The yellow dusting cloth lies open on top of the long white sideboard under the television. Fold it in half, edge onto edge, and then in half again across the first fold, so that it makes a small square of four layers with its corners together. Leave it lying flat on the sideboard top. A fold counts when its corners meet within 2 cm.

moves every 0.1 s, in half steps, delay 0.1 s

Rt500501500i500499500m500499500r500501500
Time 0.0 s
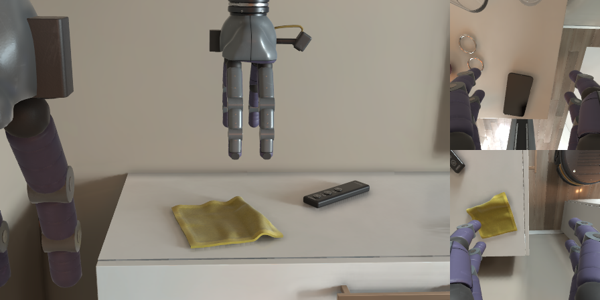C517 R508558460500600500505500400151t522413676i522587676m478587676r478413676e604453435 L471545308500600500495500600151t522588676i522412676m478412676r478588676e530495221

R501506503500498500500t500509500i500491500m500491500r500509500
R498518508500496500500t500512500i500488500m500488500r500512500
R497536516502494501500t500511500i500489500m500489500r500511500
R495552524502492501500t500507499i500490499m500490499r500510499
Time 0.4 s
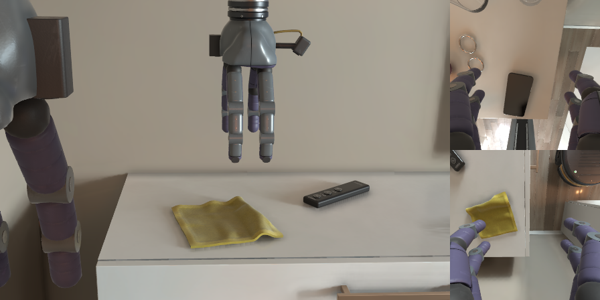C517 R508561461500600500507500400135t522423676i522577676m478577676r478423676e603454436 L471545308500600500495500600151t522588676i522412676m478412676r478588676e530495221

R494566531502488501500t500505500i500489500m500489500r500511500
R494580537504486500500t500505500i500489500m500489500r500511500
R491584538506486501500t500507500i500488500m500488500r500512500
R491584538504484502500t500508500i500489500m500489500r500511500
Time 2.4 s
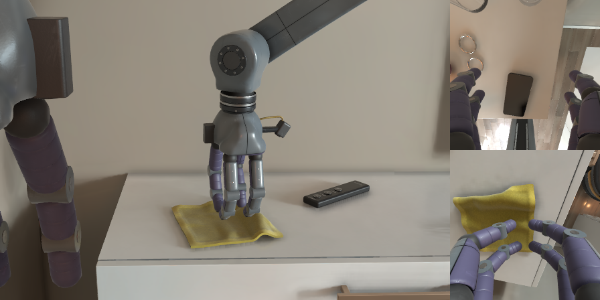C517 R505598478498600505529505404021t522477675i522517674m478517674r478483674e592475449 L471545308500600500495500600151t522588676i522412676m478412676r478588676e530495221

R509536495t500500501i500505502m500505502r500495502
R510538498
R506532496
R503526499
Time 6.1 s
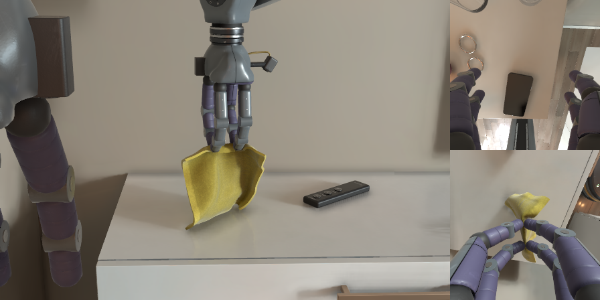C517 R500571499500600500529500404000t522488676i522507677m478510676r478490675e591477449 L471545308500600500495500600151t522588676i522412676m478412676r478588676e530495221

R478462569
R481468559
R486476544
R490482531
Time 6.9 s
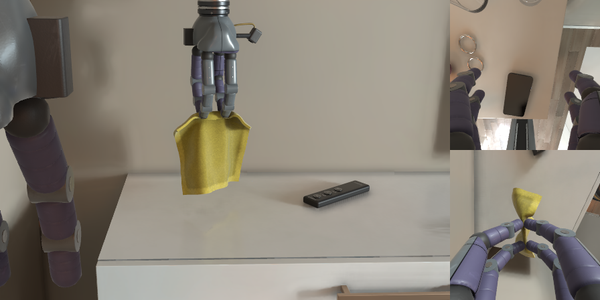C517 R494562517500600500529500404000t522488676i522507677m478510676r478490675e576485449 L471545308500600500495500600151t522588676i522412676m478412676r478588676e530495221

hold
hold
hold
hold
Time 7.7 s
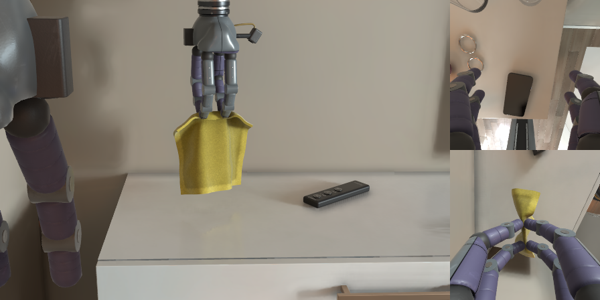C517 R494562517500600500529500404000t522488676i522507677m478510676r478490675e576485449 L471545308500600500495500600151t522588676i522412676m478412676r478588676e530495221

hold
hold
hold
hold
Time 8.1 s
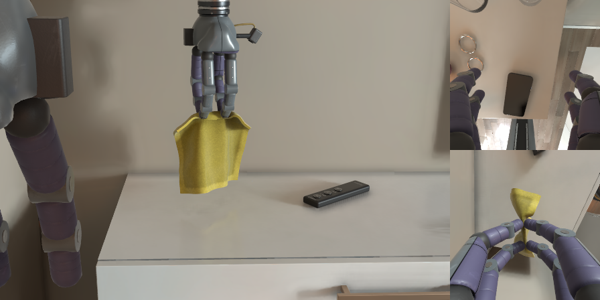C517 R494562517500600500529500404000t522488676i522507677m478510676r478490675e576485449 L471545308500600500495500600151t522588676i522412676m478412676r478588676e530495221

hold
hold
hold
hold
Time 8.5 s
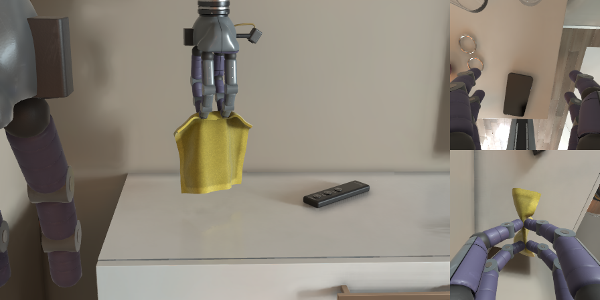C517 R494562517500600500529500404000t522488676i522507677m478510676r478490675e576485449 L471545308500600500495500600151t522588676i522412676m478412676r478588676e530495221

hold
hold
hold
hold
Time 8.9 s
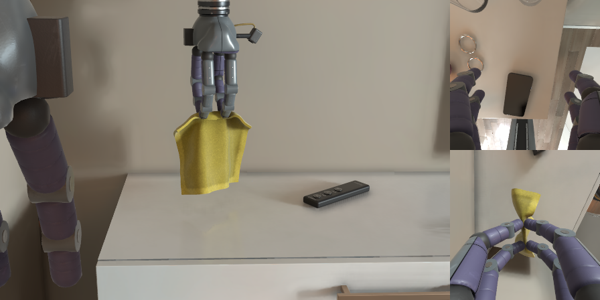C517 R494562517500600500529500404000t522488676i522507677m478510676r478490675e576485449 L471545308500600500495500600151t522588676i522412676m478412676r478588676e530495221

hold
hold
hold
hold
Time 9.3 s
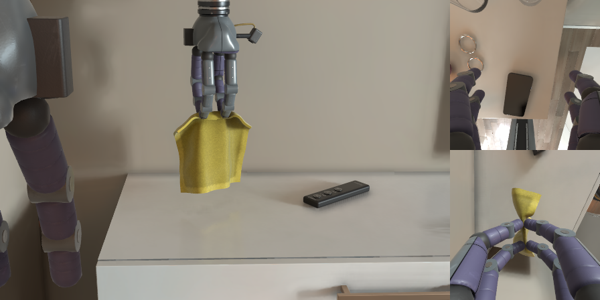C517 R494562517500600500529500404000t522488676i522507677m478510676r478490675e576485449 L471545308500600500495500600151t522588676i522412676m478412676r478588676e530495221

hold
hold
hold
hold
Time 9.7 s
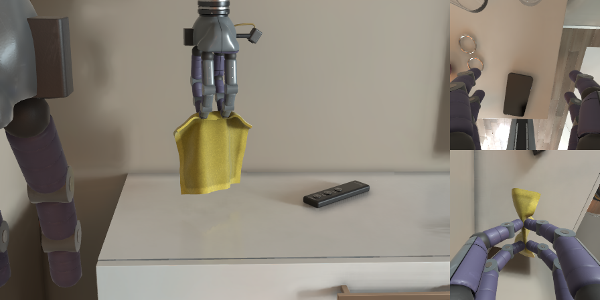C517 R494562517500600500529500404000t522488676i522507677m478510676r478490675e576485449 L471545308500600500495500600151t522588676i522412676m478412676r478588676e530495221

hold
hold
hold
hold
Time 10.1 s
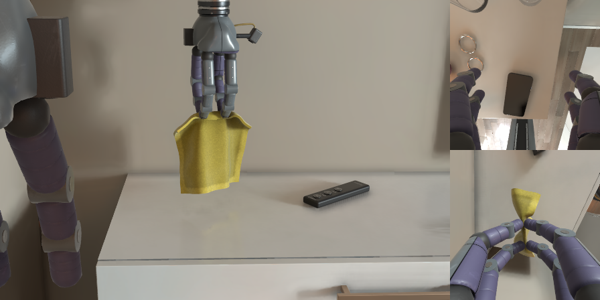C517 R494562517500600500529500404000t522488676i522507677m478510676r478490675e576485449 L471545308500600500495500600151t522588676i522412676m478412676r478588676e530495221

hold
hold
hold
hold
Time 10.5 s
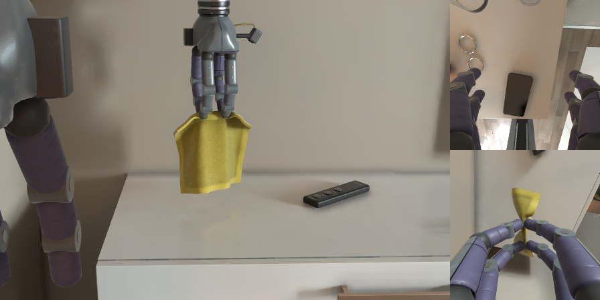C517 R494562517500600500529500404000t522488676i522507677m478510676r478490675e576485449 L471545308500600500495500600151t522588676i522412676m478412676r478588676e530495221

R505508489
R508518477
R511530463
R515540450
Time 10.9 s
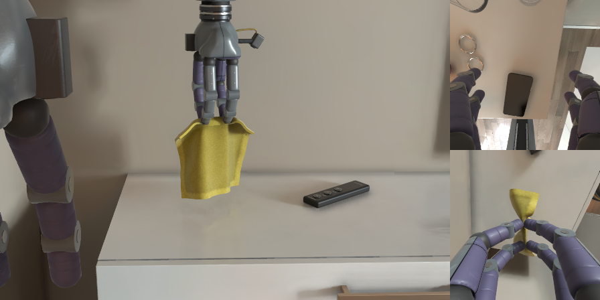C517 R496565513500600500529500404000t522488676i522507677m478510676r478490675e579484449 L471545308500600500495500600151t522588676i522412676m478412676r478588676e530495221

R517546442
R518548440
R519552441
R519552442
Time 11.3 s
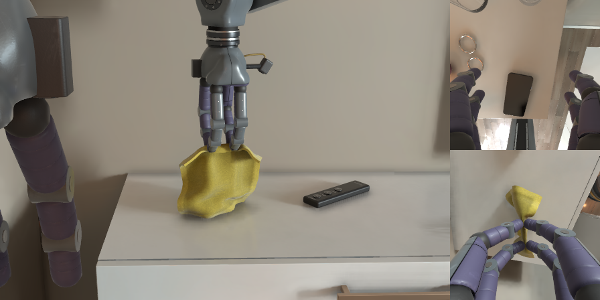C517 R499576501500600501529501404000t522488676i522507677m478510676r478490675e588481451 L471545308500600500495500600151t522588676i522412676m478412676r478588676e530495221

R519552442
R517554442
R517554442
R519554442
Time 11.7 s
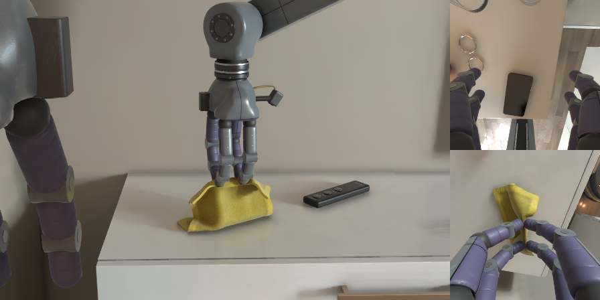C517 R503588487500600501528501404000t522488676i522507677m478510676r478490675e593479451 L471545308500600500495500600151t522588676i522412676m478412676r478588676e530495221

R519554442
R517552442
R518546440
R520538434
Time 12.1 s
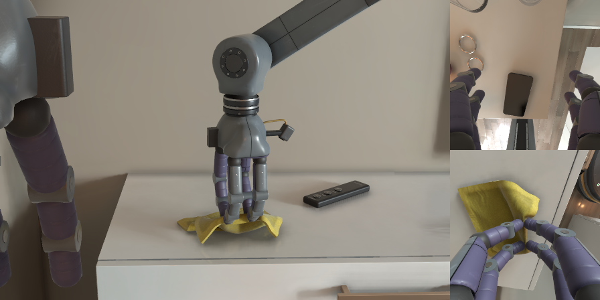C517 R507600474500600501529501404000t522488676i522507677m478510676r478490675e594478450 L471545308500600500495500600151t522588676i522412676m478412676r478588676e530495221

R521524432
R520514434
R515506450
R510504465
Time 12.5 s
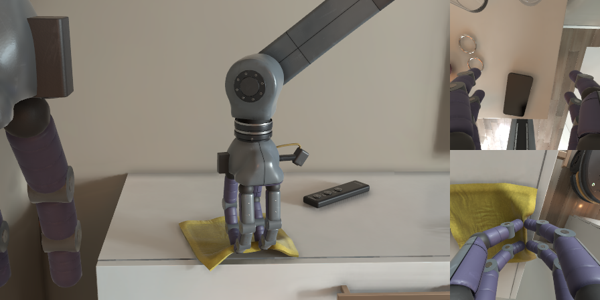C517 R512605460500600501529501404000t522488676i522507677m478510676r478491675e594474449 L471545308500600500495500600151t522588676i522412676m478412676r478588676e530495221

R504502482
hold
hold
hold
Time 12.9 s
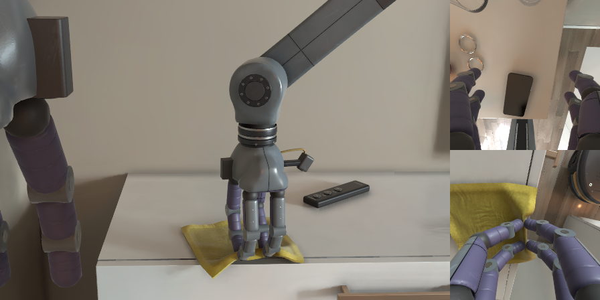C517 R512606457500600501529501404000t522488676i522507677m478510676r478490675e594472448 L471545308500600500495500600151t522588676i522412676m478412676r478588676e530495221

R500486504
R499472511
R497456521
R494448535498500499500
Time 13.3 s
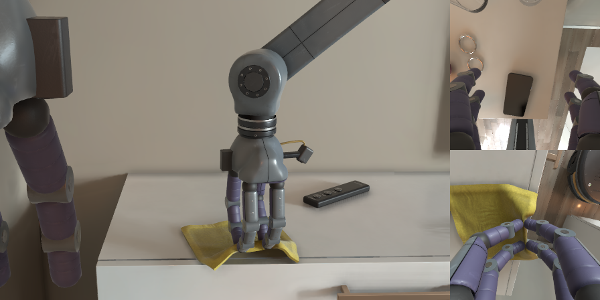C517 R512602458500600500529500404000t522488676i522507677m478510676r478491675e595471447 L471545308500600500495500600151t522588676i522412676m478412676r478588676e530495221

R489450552494500499500
R483464563490500498500
R482488571483500494500
R481508573475500492500t500528485
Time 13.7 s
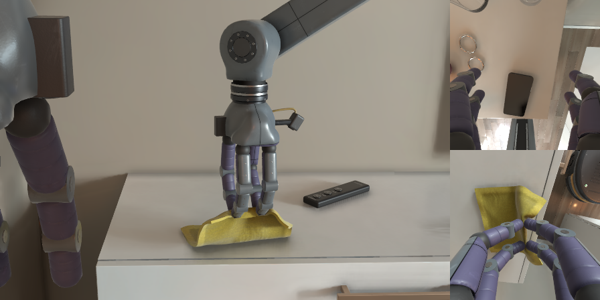C517 R509592470501600494529494404000t522488676i522507677m478510676r478491675e598472448 L471545308500600500495500600151t522588676i522412676m478412676r478588676e530495221

R483528563473500492500
R488536549479500492500
R494530531486500496500
R497518516492500498500
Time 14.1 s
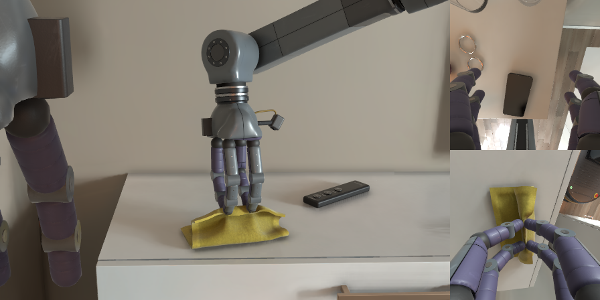C517 R506598482507597476528475407000t522489676i522508677m478510676r478491675e591493455 L470545308500600500495500600151t522588676i522412676m478412676r478588676e530495221

R496512509496500498500
R496514509496500498500
R498516510496500498500
R498514513496500498500
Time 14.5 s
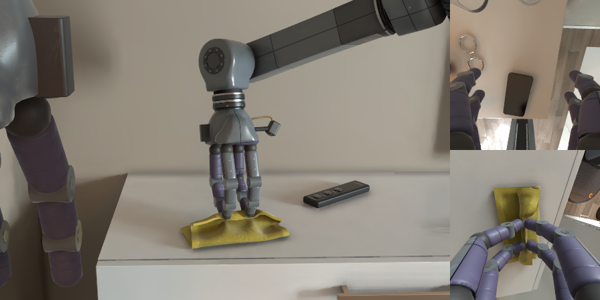C517 R506601485509595471527470409000t522489676i522508677m478510676r478491675e589503456 L471545308500600500495500600151t522588676i522412676m478412676r478588676e530495221

R499512511496500500500
R498514508496500500500
R496512505
R495506502498500499500
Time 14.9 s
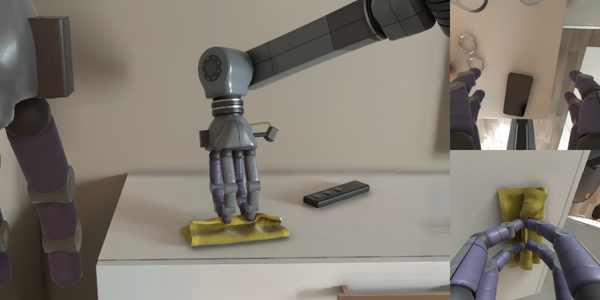C517 R506604487510594468527466410000t522489676i522508677m478510676r478491675e584504455 L471545308500600500495500600151t522588676i522412676m478412676r478588676e530495221

hold
R501500498
Rt500527485
hold
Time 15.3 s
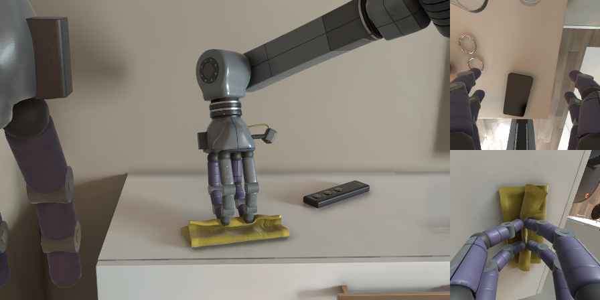C517 R505605487510594467527466410000t522489676i522508677m478510676r478491675e582504455 L471545308500600500495500600151t522588676i522412676m478412676r478588676e530495221

hold
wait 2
R499498502t500523488i500466478m500467480r500531482
R500498504t500506495i500488491m500487492r500511493
R499496506t500489500i500512498m500510499r500489500
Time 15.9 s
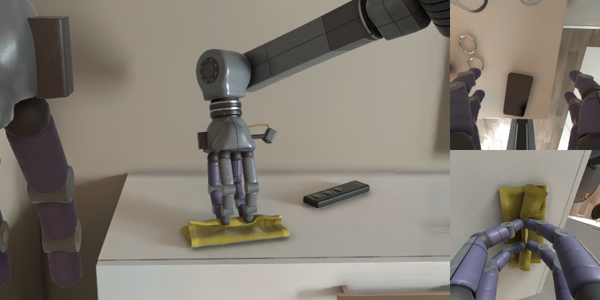C517 R505605487510594467527466410000t522489675i522508677m478510676r478491675e582504455 L471545308500600500495500600151t522588676i522412676m478412676r478588676e530495221

R498492508t500484501i500519500m500517501r500481502
R497488505500494500500t500482502i500522501m500520502r500479503
R498484504502488501500t500491501i500513501m500512501r500488501
R497478505501480503500t500498500i500504500m500504500r500497500
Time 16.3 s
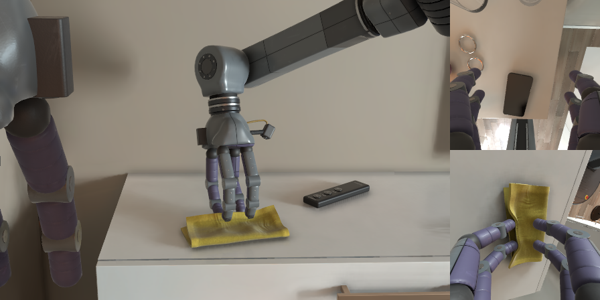C517 R505603489511594468530466411036t522472676i522526676m478527676r478473676e580503454 L471545308500600500495500600151t522588676i522412676m478412676r478588676e530495221

R497470507501472503500
R493470506501468503500m500499500
R488474501501466503500t500501500e483494494
R486482498504466502500e481492493
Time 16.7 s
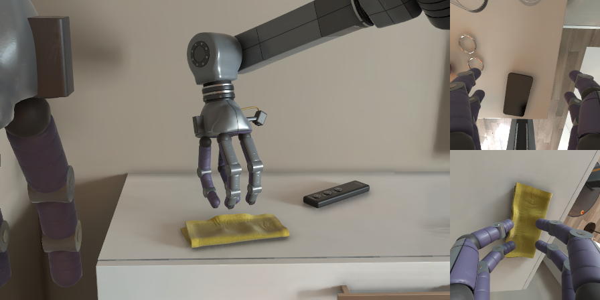C517 R504597490515595471549468419037t522472676i522528676m478528676r478472676e578501453 L471545308500600500495500600151t522588676i522412676m478412676r478588676e530495221

R485490495504466502500
R481494489501466503500
R481500484501466503500
R479502483503466504500
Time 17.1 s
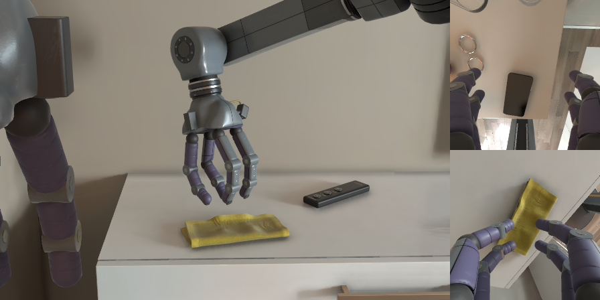C517 R500595489520595477570470435036t522472676i522528676m478528676r478472676e574499451 L471545308500600500495500600151t522588676i522412676m478412676r478588676e530495221

R476502484503466504500
R476500484501466503500
R476502484501466503500
R476502484503468504500
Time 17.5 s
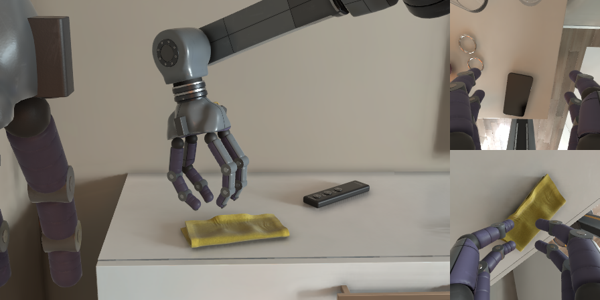C517 R495595485523596485585472456036t522472676i522528676m478528676r478472676e569497449 L471545308500600500495500600151t522588676i522412676m478412676r478588676e530495221

R477502483503468504500
R477502483501466503500
R477502483501466503500
R476502484502466505500
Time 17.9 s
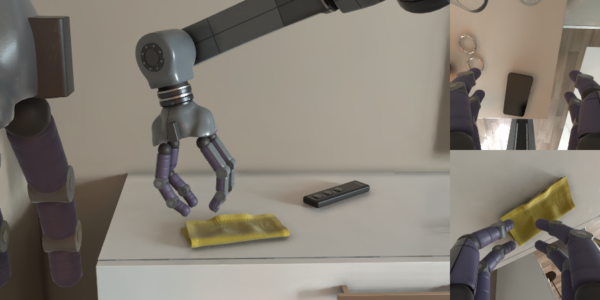C517 R490596482524597492594474479036t522472676i522528676m478528676r478472676e565495447 L471545308500600500495500600151t522588676i522412676m478412676r478588676e530495221

R478502485502466505500
R480504486501468503500
R484508488501468503500
R487520490501468503500
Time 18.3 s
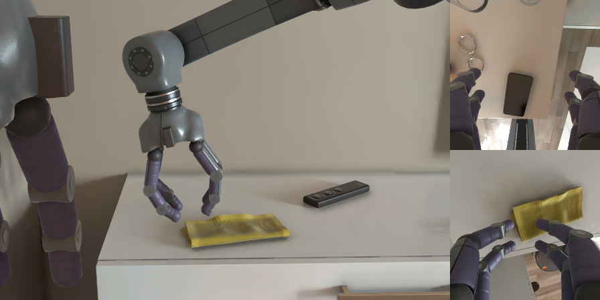C517 R485597479523597499597477504036t522472676i522528676m478528676r478472676e562494445 L471545308500600500495500600151t522588676i522412676m478412676r478588676e530495221

R491530491503470504500
R497536496503474504500
R501536498501478503500
R500530500
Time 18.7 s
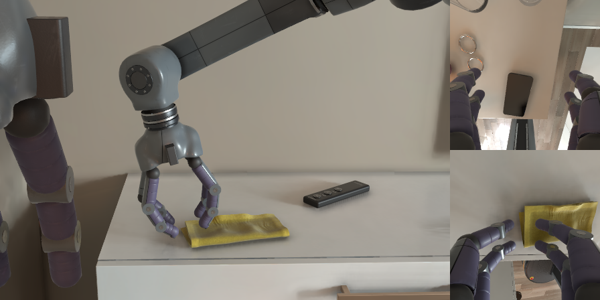C517 R483604478521598505595479525036t522472676i522528676m478528676r478472676e561494445 L471545308500600500495500600151t522588676i522412676m478412676r478588676e530495221

R500522500
R500512500
R503506499500500500500
hold
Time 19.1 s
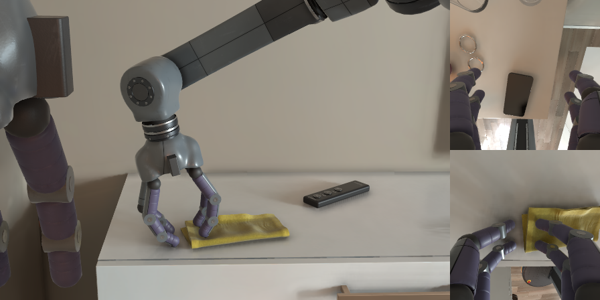C517 R483608478520598506594479528035t522474675i522528676m478528676r478473676e560496444 L471545308500600500495500600151t522588676i522412676m478412676r478588676e530495221

Rt500498501
Rt500502501i500496500m500496500r500503501
Rt500503500m500495500r500504500
R506506501t500504500i500495500m500495500r500504500
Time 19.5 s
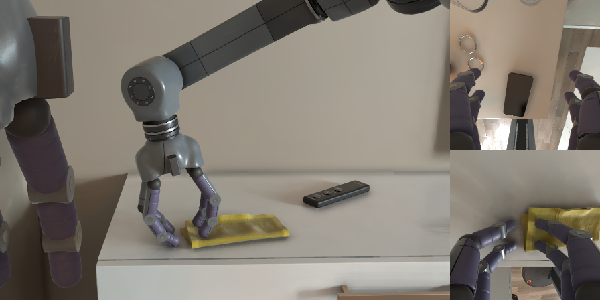C517 R483608478519598506594480528032t522475676i522526676m478526676r478475676e561496444 L471545308500600500495500600151t522588676i522412676m478412676r478588676e530495221

R508506502t500504500i500495500m500495500r500505500
R510506502t500504500m500495500r500504500
Rt500503500i500495500m500495500r500504500
R508506502t500503501i500495500m500495500r500504500
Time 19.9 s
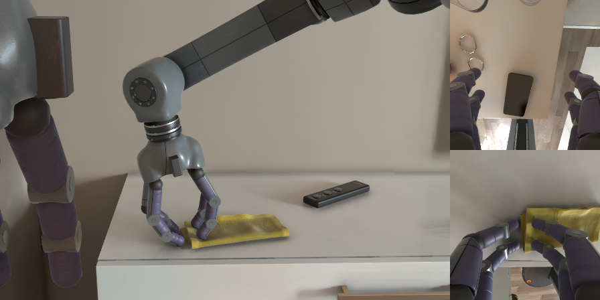C517 R484608478519598506594480528021t522481675i522521676m478520676r478480676e561496445 L471545308500600500495500600151t522588676i522412676m478412676r478588676e530495221

R508506502t500503501i500495500m500495500r500504500
R508506502t500503501i500495500m500495500r500504501
R508506502t500504500i500495500m500495500r500504500
R507508503t500504500i500495500m500494500r500505500
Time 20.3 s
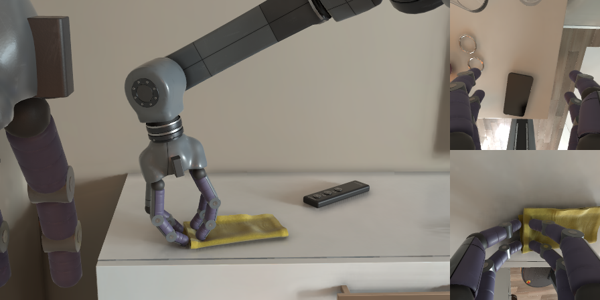C517 R485608478519598506594480528011t522485676i522516676m478515676r478485676e562495445 L471545308500600500495500600151t522588676i522412676m478412676r478588676e530495221

Rt500504500i500495500m500494500r500505500
Rt500504500i500495500m500494499r500505500
R504506502t500504500i500494500m500493499r500505500
R502504501t500505500i500494499m500498499r500506499
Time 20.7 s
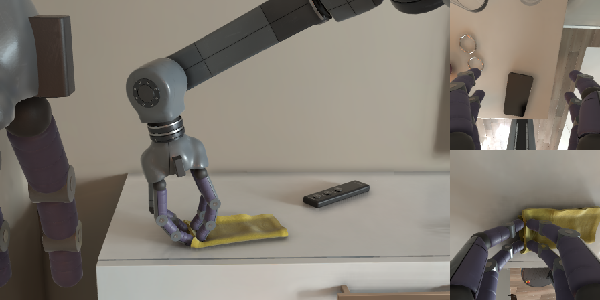C517 R485608478520598506594479528003t522490676i522512677m478512677r478489676e562496445 L471545308500600500495500600151t522588676i522412676m478412676r478588676e530495221

R504490502499506502500t500505500i500498499r500506499
R505472503497510505500t500501499r500507499e534496516
R512458503497508512500r500507499e562504532
R516450503497502516500t500503499i500495498m500496498r500504498e589518540
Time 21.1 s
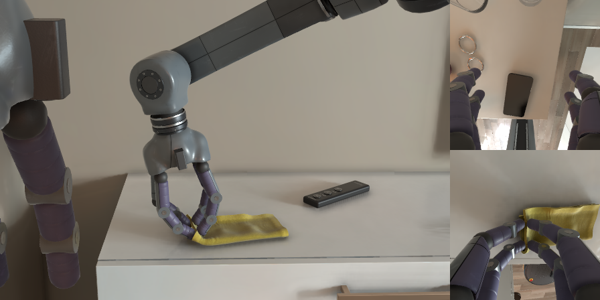C517 R486604479517598504595482524003t522491676i522512677m478513677r478492677e565495447 L470545308500600500495500600151t522588676i522412676m478412676r478588676e530495221

R521458503495500515500t500515494i500480491m500480491r500518490e590540538
R521472503497500512500t500524488i500467482m500466482r500531481e575550529
R520482505498500508500t500529483i500459474m500459475r500539474e565564522
R517482501497500507500
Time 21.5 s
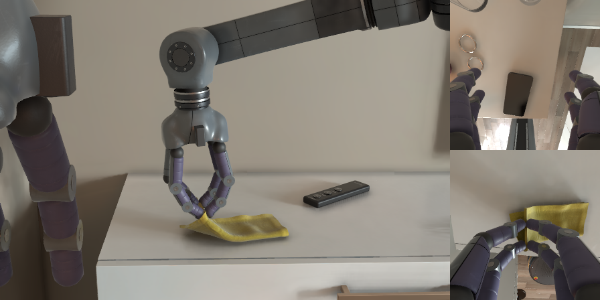C517 R490596479506600502597494524000t522493676i522511676m478512676r478493676e585503455 L471545308500600500495500600151t522588676i522412676m478412676r478588676e530495221

R519482502496500509500
R521482501497500512500
R529486505498500514500
R535488510498500514500
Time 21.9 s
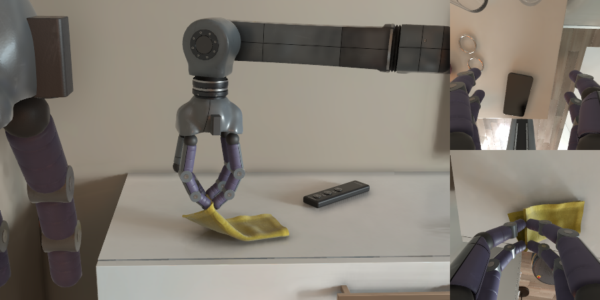C517 R493592480496600499597504524000t522493676i522511676m478512676r478493676e598526456 L471545308500600500495500600151t522588676i522412676m478412676r478588676e530495221

R537488511497500516500i500460475e553554486
R525490508498500510500
R512494503
R500498500500500500500
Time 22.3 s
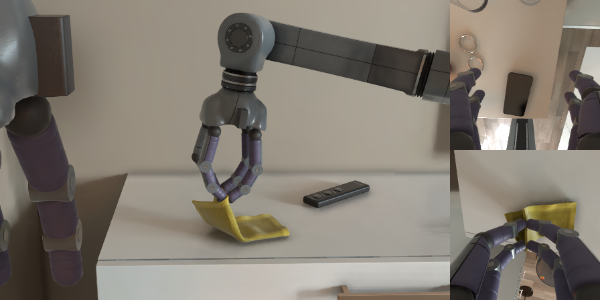C517 R499590482486599497596514524000t522493676i522511676m478512676r478493676e609540453 L471544308500600500495500600151t522588676i522412676m478412676r478588676e530495221

hold
hold
hold
hold
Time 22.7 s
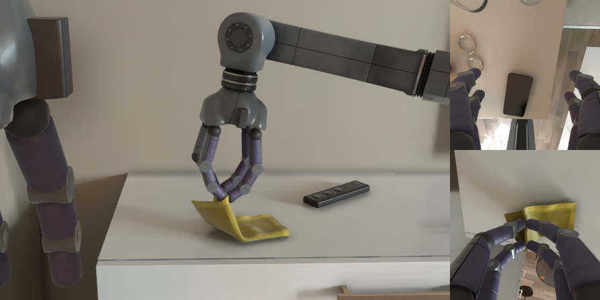C517 R499590482486599497596514524000t522493676i522511676m478512676r478493676e609540453 L471545308500600500495500600151t522588676i522412676m478412676r478588676e530495221

R532498511496500514500e549528486
R566498525493500530500e592562464
R579508529492500536500
R572520525492500536500
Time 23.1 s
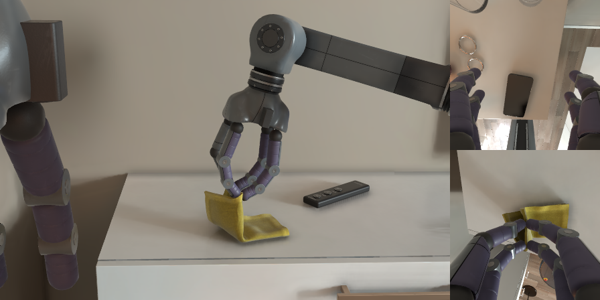C517 R508590485472596493593529523000t522493676i522511676m478512676r478493676e619546450 L470545308500600500495500600151t522588676i522412676m478412676r478588676e530495221

R561534520491500533500
R552540516491500533500
R545542512492500531500
R536540508494500526500
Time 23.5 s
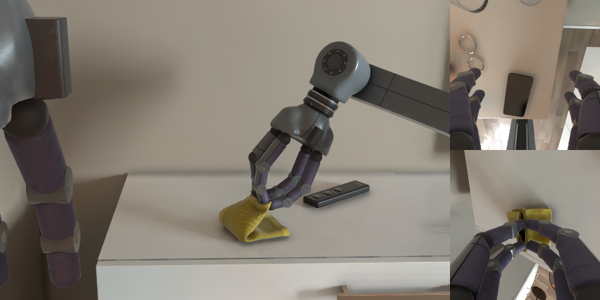C517 R520597489448584487582554520000t522493676i522511676m478511676r478493676e635562435 L470545308500600500495500600151t522588676i522412676m478412676r478588676e530495221

R521526503498500514500
hold
hold
hold
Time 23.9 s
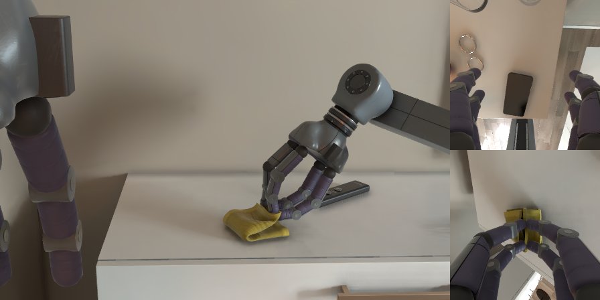C517 R523601490440579486576562519000t522493676i522510676m478511676r478493676e639569427 L471545308500600500495500600151t522588676i522412676m478412676r478588676e530494221

hold
hold
R502500501t500527484i500461477m500462477r500538475
R504500502t500514491i500476486m500476486r500523485
